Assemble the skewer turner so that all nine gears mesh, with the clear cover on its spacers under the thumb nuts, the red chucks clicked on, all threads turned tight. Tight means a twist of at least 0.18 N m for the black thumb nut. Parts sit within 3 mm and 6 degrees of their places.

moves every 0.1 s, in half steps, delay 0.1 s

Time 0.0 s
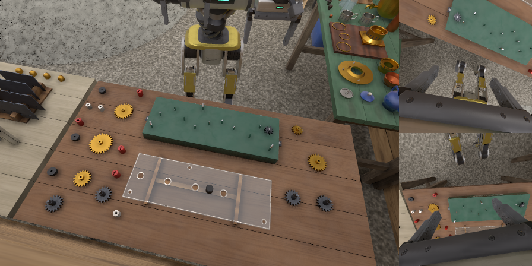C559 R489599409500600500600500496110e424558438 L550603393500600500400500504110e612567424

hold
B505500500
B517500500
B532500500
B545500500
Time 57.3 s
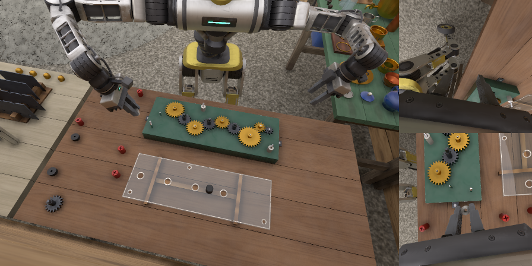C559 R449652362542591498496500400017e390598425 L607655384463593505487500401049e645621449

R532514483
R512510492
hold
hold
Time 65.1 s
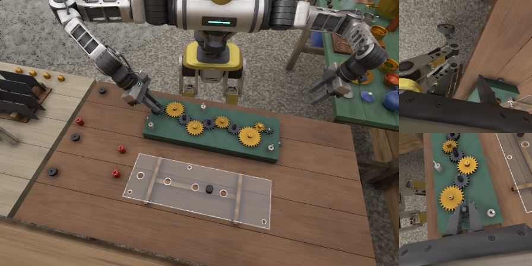C559 R465657371558581489481500402015e388605433 L607655384463593505487500401049e645620449

R500506500
hold
hold
R500506500
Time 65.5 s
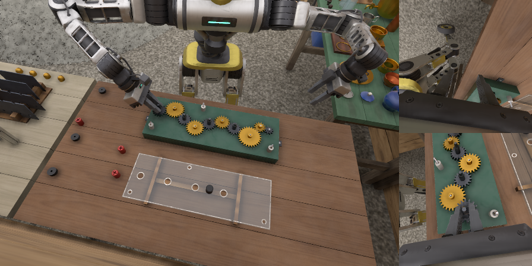C559 R465658371558581490482500402015e388604432 L607655384463593505487500401049e645621449

R500514500
R500520500
R500524500
R498524501
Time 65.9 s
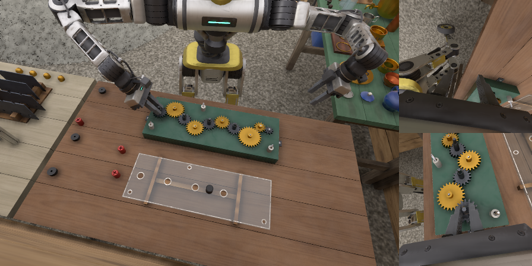C559 R465662371558581490482500402015e388605432 L607655384463593505487500401049e645621449

R500520500
R500510500
hold
hold
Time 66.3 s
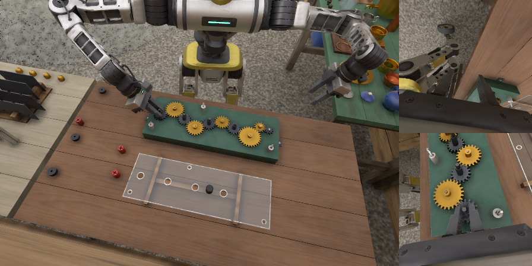C559 R465665371558581490482500402015e388605431 L607655384463593505487500401049e645621449

R500500500500500500511
hold
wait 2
R500498500 L499498498500500500494
R500484500 L489490490500496500500
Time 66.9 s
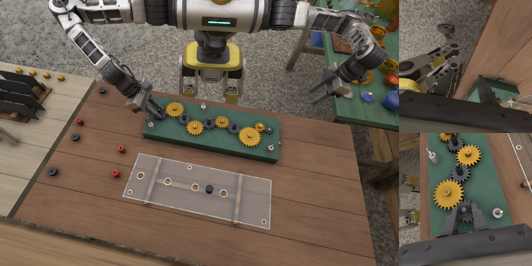C559 R465665371558581490482500402026e388605431 L607655384463593505487500401049e645621449

R495466503 L474482477499488498500
R472454516500496509500 L447480454499476498500
R445450533501492517522 L422480433499466498500
R417468548504488522500 L407486420501460497500
